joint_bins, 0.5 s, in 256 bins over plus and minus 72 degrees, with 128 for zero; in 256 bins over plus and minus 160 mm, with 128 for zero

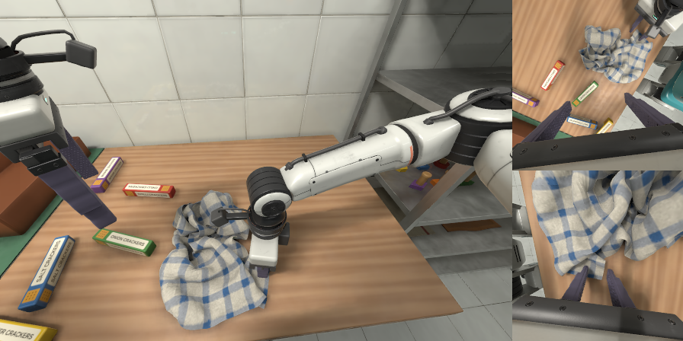R joints 95 21 -109 116 87 -72 17, 338 -47 13, -1 0 -100, 98 -22 -1, 45. L joints 119 54 -95 111 113 -101 4, 390 240 249, 0 0 -100, -82 -58 0, 128. Torso joints 341. Base. Head -6 43. Camera 151 -9 495, 73 -8 -68, -11 -99 0

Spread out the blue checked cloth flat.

128 127 128 128 128 127 129 7 128 128 128 128 128 128 128 255 128 128 128 128 128 128
